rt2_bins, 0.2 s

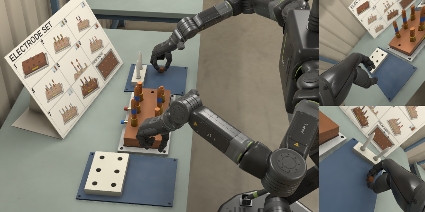R 523 -333 21, 0 0 -100, 100 -1 0, 11, tips 15 32 124, 24 57 126, 6 60 125, -10 40 64, -21 39 57. L 482 322 179, 0 0 -100, -94 34 0, 26, tips 15 -26 125, 23 -67 125, 6 -68 125, -10 -40 66, -22 -39 59. Base. Camera 359 1396 1192, 8 -78 -62, -99 -10 0

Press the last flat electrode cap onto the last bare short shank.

0 128 130 141 128 128 128 255 128 130 128 128 127 127 128 127 127 128 128 126 128 129 126 128 128 128 128 128 128 186 128 128 128 128 128 128 128 128 128 128 128 128 128 128 128 128 128 128
